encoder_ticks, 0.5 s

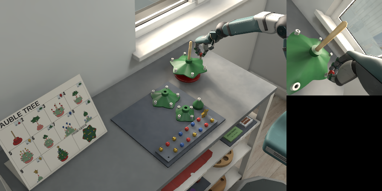R joints 9 31 94 18 -12, 687 -89 102, 0 -12 -99, 100 1 0, 9, tips 16 34 124, 23 59 125, 6 58 125. Torso joints 585. Camera -146 1190 1195, 52 -52 -68, -71 -71 0
2149,2400,3115,2248,1915,9,16,34,124,23,59,125,6,58,125,585

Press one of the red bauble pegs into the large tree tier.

2149,2413,3119,2234,1915,0,19,60,113,21,46,120,5,45,119,585
